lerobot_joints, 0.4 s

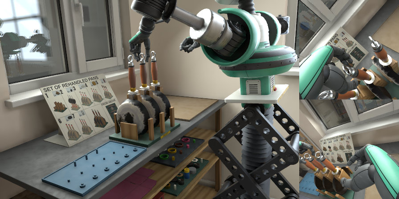R joints 76 105 -71 137 131 -25 31, 389 -183 383, 1 88 -47, 100 -2 0, 21, tips 14 22 125, 15 72 126, 6 43 74, -10 40 66, -22 39 59. L joints 136 51 -116 120 87 -59 54, 467 108 363, 0 -1 -100, -95 30 0, 43, tips 15 -18 124, 24 -76 125, 7 -76 125, -10 -40 66, -21 -39 60. Torso joints 289. Base. Camera -275 1145 490, 55 -80 -25, -83 -56 -6
{"right_j1.pos": 76.2, "right_j2.pos": 105.1, "right_j3.pos": -70.8, "right_j4.pos": 136.9, "right_j5.pos": 131.4, "right_j6.pos": -25.1, "right_j7.pos": 31.4, "right_grip.pos": 22, "right_thumb_x.pos": 14.3, "right_thumb_y.pos": 21.6, "right_thumb_z.pos": 124.9, "right_index_x.pos": 15.5, "right_index_y.pos": 71.8, "right_index_z.pos": 125.9, "right_middle_x.pos": 6.2, "right_middle_y.pos": 43.2, "right_middle_z.pos": 73.7, "right_ring_x.pos": -9.8, "right_ring_y.pos": 40.3, "right_ring_z.pos": 65.7, "right_little_x.pos": -21.5, "right_little_y.pos": 38.8, "right_little_z.pos": 59.2, "left_j1.pos": 136.5, "left_j2.pos": 51.3, "left_j3.pos": -116.3, "left_j4.pos": 120.2, "left_j5.pos": 86.7, "left_j6.pos": -59.4, "left_j7.pos": 54.0, "left_grip.pos": 45, "left_thumb_x.pos": 15.1, "left_thumb_y.pos": -18.0, "left_thumb_z.pos": 124.2, "left_index_x.pos": 23.5, "left_index_y.pos": -76.2, "left_index_z.pos": 125.3, "left_middle_x.pos": 6.8, "left_middle_y.pos": -76.1, "left_middle_z.pos": 125.1, "left_ring_x.pos": -9.9, "left_ring_y.pos": -39.9, "left_ring_z.pos": 66.2, "left_little_x.pos": -21.0, "left_little_y.pos": -38.8, "left_little_z.pos": 59.6, "t1.pos": 288.7, "forward.pos": 0.0, "left.pos": 0.0, "turn_left.pos": 0.0}

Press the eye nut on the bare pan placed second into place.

{"right_j1.pos": 76.2, "right_j2.pos": 105.1, "right_j3.pos": -70.8, "right_j4.pos": 136.8, "right_j5.pos": 131.4, "right_j6.pos": -25.2, "right_j7.pos": 31.4, "right_grip.pos": 22, "right_thumb_x.pos": 14.5, "right_thumb_y.pos": 21.8, "right_thumb_z.pos": 124.9, "right_index_x.pos": 15.4, "right_index_y.pos": 71.6, "right_index_z.pos": 125.8, "right_middle_x.pos": 6.1, "right_middle_y.pos": 43.3, "right_middle_z.pos": 73.9, "right_ring_x.pos": -9.9, "right_ring_y.pos": 40.0, "right_ring_z.pos": 65.5, "right_little_x.pos": -21.4, "right_little_y.pos": 39.6, "right_little_z.pos": 59.0, "left_j1.pos": 136.2, "left_j2.pos": 51.5, "left_j3.pos": -116.5, "left_j4.pos": 120.5, "left_j5.pos": 86.1, "left_j6.pos": -59.1, "left_j7.pos": 54.2, "left_grip.pos": 41, "left_thumb_x.pos": 15.1, "left_thumb_y.pos": -21.0, "left_thumb_z.pos": 124.2, "left_index_x.pos": 23.5, "left_index_y.pos": -73.2, "left_index_z.pos": 125.3, "left_middle_x.pos": 6.8, "left_middle_y.pos": -73.1, "left_middle_z.pos": 125.1, "left_ring_x.pos": -10.0, "left_ring_y.pos": -40.0, "left_ring_z.pos": 65.7, "left_little_x.pos": -20.7, "left_little_y.pos": -38.8, "left_little_z.pos": 59.7, "t1.pos": 288.7, "forward.pos": 0.0, "left.pos": -0.1, "turn_left.pos": 0.0}
